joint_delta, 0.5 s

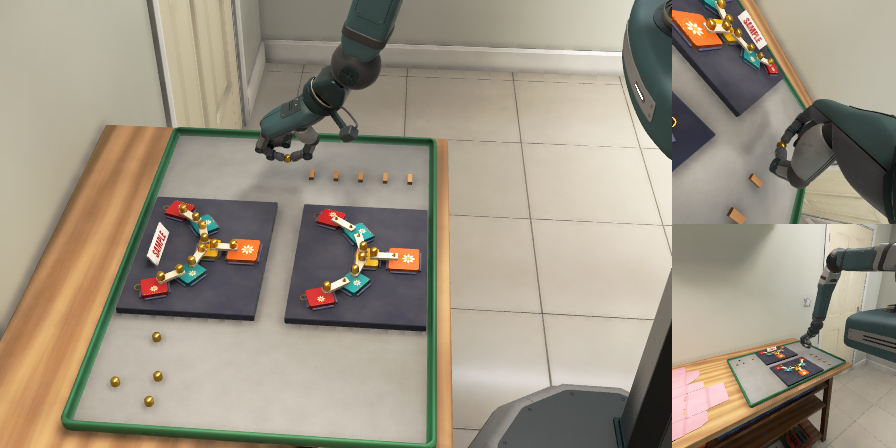R joints 13 70 94 -23 -20, 631 -129 54, 2 -22 -98, 100 5 1, 2, tips 18 34 106, 18 57 108, 6 44 69. Torso joints 875. Base. Camera 429 1045 945, 8 -75 -66, -100 -10 -1

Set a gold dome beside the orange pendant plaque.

R409456710337502498t500502499i500498499m500500499 B500500500
